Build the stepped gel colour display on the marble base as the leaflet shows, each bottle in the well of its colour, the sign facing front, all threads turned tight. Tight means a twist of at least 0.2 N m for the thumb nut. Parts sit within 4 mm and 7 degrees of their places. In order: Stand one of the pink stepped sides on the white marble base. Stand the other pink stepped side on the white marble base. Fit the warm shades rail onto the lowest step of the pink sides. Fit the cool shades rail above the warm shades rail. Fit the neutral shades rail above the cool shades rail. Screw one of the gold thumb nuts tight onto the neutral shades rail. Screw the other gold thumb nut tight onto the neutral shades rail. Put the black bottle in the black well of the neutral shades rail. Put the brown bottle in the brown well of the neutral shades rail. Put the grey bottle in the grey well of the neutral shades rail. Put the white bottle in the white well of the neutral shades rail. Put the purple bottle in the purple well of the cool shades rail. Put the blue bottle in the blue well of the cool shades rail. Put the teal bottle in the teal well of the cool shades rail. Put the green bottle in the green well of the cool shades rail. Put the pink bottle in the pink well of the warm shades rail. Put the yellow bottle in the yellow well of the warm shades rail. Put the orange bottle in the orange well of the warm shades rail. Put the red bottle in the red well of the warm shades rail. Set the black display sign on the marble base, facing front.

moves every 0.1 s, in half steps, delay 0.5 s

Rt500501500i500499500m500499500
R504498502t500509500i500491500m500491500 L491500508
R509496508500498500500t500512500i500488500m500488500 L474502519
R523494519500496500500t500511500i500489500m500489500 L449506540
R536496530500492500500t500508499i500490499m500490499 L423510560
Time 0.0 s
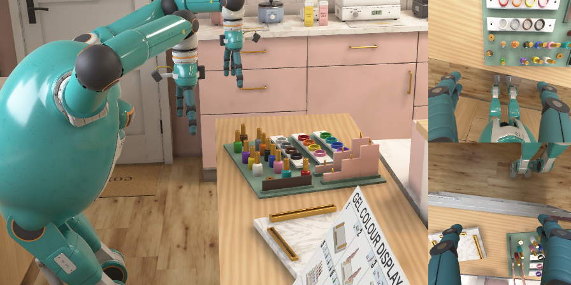C520 R482622632500600500482500598126t500425646i512574647m488574647e441573570 L512623738500600500519500402126t500575645i512426647m488426647e463576793

R556498546500484500500t500507500i500489500m500489500 L399512581
R577500562500476500500t500506500i500496500m500496500 L379514594
R588500574500470500500t500506500i500495500m500495500 L369514602e369504602
R593500578502466499500t500497500i500498500m500498500e580484588 L364514605e347504592
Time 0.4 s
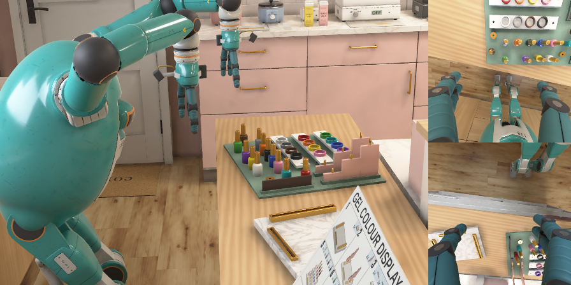C520 R483622634500600500481500598111t500435646i512564647m488564647e440570572 L509624741501600500519500402126t500575645i512426647m488426647e462576796

R586500571502470496500t500498500e583516561 L368514600
R570500554502478496500t500502500i500499500m500499500e573534539 L380512589
R555498544502484499500i500498500m500498500e567548521 L392512582
R541500532502490499500t500514500i500490500m500490500e555550508 L398510579
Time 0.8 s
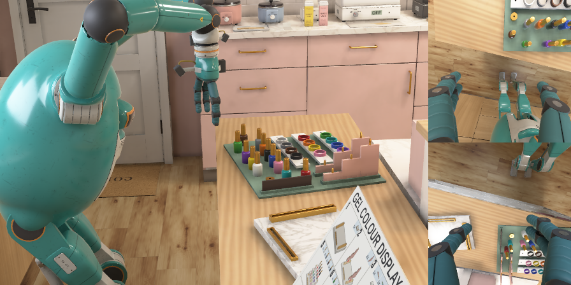C520 R497621645499600499468501595094t500443646i512554647m488554647e444553589 L486627758501600500519499402126t500575645i512426647m488426647e445577815

R526504517t500503500i500498500m500498500e535538501 L405510572
R511504507501498497500t500510500i500493500m500493500e517520497 L425508554
Rt500496500i500505500m500505500e505508497 L452504537
L479502519
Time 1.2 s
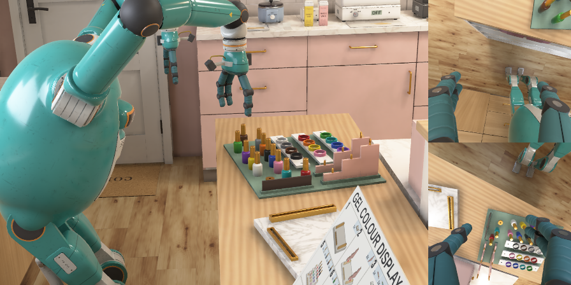C520 R513621659500600500449500586091t500444646i512552647m488552647e461553605 L458630778501600500520499402126t500575645i512426647m488426647e411579831

hold
hold
hold
hold
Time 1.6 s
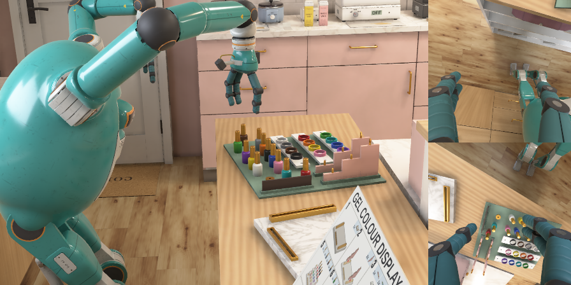C520 R518622663500600500446500584076t500453646i512546647m488546647e469561606 L440631792501600500519499402126t500575645i512426647m488426647e379583831

hold
B501500501
B507497510
B517492527
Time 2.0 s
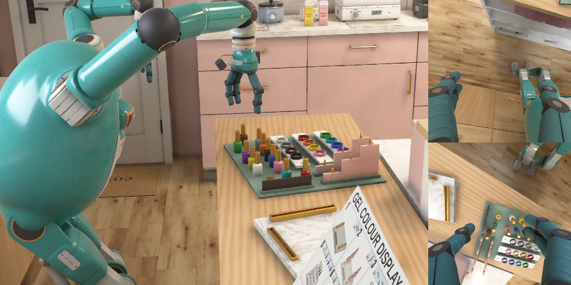C520 R518622663500600500446500584086t500448646i512551647m488551647e469562606 L439632793500600500519500402126t500575645i512426647m488426647e375584830

B528487545
B536484557
B539483561
B536484556
B528487545
L496500500 B516493528
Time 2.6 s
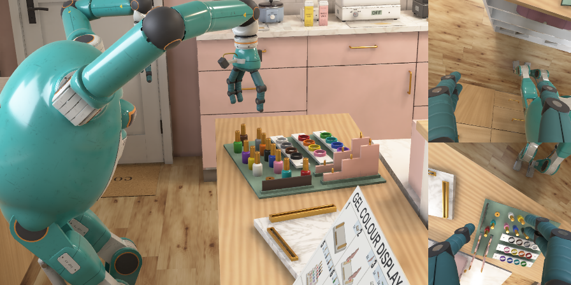C520 R521621667501600500443500582086t500448646i512551647m488551647e475561608 L438632794501600500523500403126t500575645i512426647m488426647e374584829

hold
hold
hold
hold
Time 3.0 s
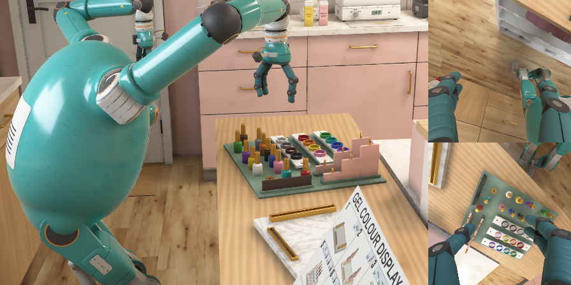C520 R543622686500600500430500571086t500448646i512551647m488551647e506562621 L438632797500600500539500408126t500575645i512426647m488426647e368584821

hold
hold
hold
R505500497500502500500t500504500i500498500m500498500
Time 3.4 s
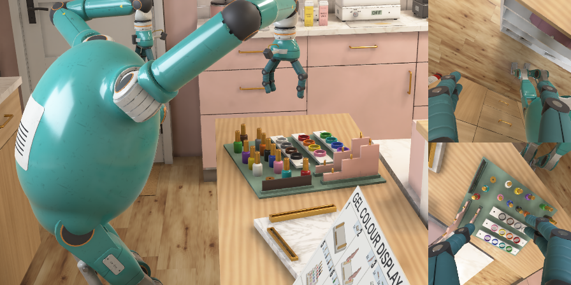C520 R547622693500600500427500568086t500448646i512551647m488551647e514562625 L437632799500600500544500410126t500575645i512426647m488426647e366584818

R514504492t500512500i500490500m500490500
R524512486500506500500t500512500i500489500m500489500
R535520480500512500500i500489500m500489500
R555534471501520502500i500488500m500488500
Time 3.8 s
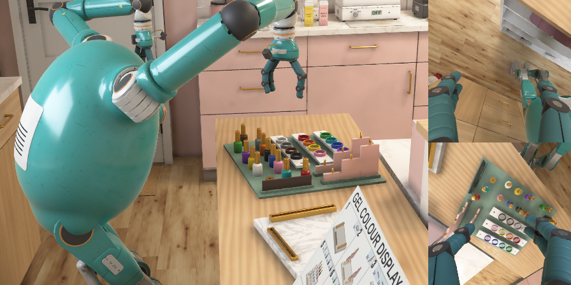C520 R547622692500600500427500568086t500448646i512551647m488551647e514562625 L437632799500600500544500410126t500575645i512426647m488426647e366584818

R571546462501530502500t500503500i500488500m500488500
R584554454503538501500t500508500i500488500m500488500
R591556450503544501500t500512500i500495500m500495500
R595558448503546501500t500501499e527546507
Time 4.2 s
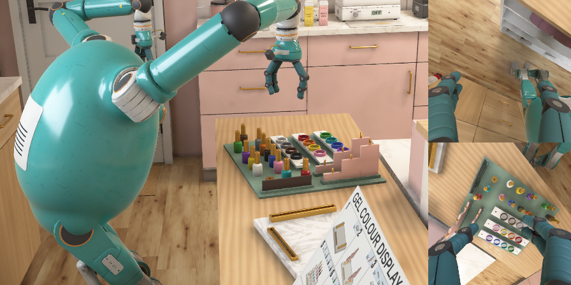C520 R550623691500600500428500570070t500457646i512544647m488544647e514562625 L437632799500600500544500410126t500575645i512426647m488426647e366584818

R589556454503542501500t500507498i500493498m500493498e532566505
R570544465502530499500t500504500i500498500m500498500e530570499
R548530475501518497500t500509499i500495499m500495499e524568493 Le501504502
R532514484501510497500t500515497i500491498m500491498e516566488 Le501502502
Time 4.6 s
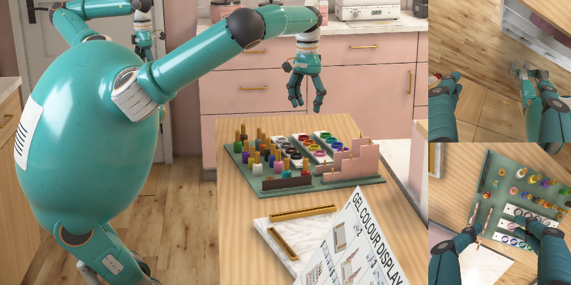C520 R564632683499600501444498583052t500462646i512531647m488531647e517567625 L437632799500600500544500410126t500575645i512426647m488426647e366584818

R518510487502506499500t500499500i500501500m500501500e510550490
Rt500496501e502524492
hold
R499498503499500498500
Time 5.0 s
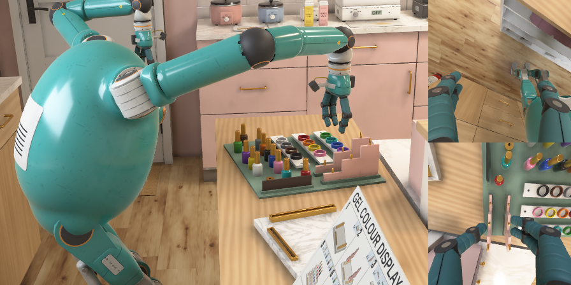C520 R582644674498600503471496596038t500470645i512525646m488525646e524580626 L437632798500600500544500410126t500575645i512426647m488426647e366584818

hold
hold
R498500497 B500500501
R498500488500502500500 B500500504
